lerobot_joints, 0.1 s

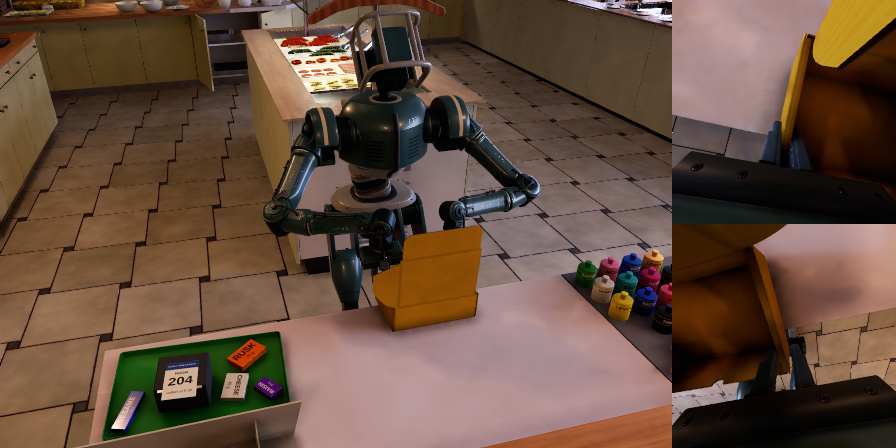R joints 58 34 -67 100 74 -101 61, 418 -132 857, -15 3 -99, 0 -100 -3, 20. L joints 46 36 -74 118 31 -89 74, 423 114 812, 41 0 -91, 1 -100 0, 9. Torso joints 386. Base. Camera 1646 -544 1790, -84 20 -50, 24 97 -2
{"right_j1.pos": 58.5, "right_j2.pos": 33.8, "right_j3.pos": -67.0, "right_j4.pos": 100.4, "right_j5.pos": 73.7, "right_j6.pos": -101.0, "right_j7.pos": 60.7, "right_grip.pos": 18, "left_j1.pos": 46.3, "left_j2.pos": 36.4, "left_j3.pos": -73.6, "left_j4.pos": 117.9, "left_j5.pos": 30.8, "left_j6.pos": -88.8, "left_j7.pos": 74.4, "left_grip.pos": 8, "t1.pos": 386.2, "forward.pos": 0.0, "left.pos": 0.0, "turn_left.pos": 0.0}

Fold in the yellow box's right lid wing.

{"right_j1.pos": 57.2, "right_j2.pos": 42.2, "right_j3.pos": -61.4, "right_j4.pos": 103.7, "right_j5.pos": 77.6, "right_j6.pos": -95.5, "right_j7.pos": 54.4, "right_grip.pos": 0, "left_j1.pos": 46.1, "left_j2.pos": 36.3, "left_j3.pos": -73.9, "left_j4.pos": 117.4, "left_j5.pos": 30.4, "left_j6.pos": -88.4, "left_j7.pos": 74.5, "left_grip.pos": 0, "t1.pos": 386.8, "forward.pos": 0.0, "left.pos": 0.0, "turn_left.pos": 0.0}
